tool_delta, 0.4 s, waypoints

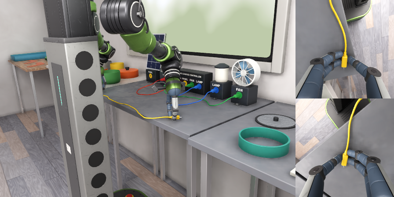R 87 353 946, 0 100 0, -8 0 100, 10, tips 0 -14 146, 12 15 147, -12 12 147. L -308 354 1426, 0 100 0, -97 0 -26, 11, tips 0 14 146, 12 -13 147, -12 -15 146. Base. Camera 371, -1 28 96, 100 5 0

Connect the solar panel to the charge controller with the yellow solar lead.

R500502500500500500490t500530481i500477489m500476488 L500499499500500500490t500480490i500516492m500515494 B500500500
